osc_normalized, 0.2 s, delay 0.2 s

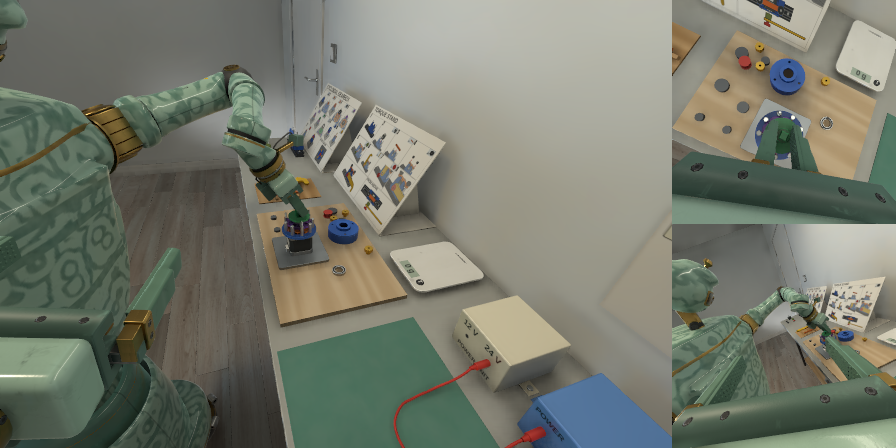R 394 -152 1156, -20 98 -8, 97 18 -13, 110. L 479 284 958, 40 30 -86, 60 -80 0, 18. Camera 599 -321 1322, -5 83 -55, 100 9 5

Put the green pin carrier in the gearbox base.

[0.000, 0.000, 0.000, 0.000, 0.000, 0.000, -1.00, 0.000, 0.002, -0.055, 0.000, 0.000, 0.000, 0.84]
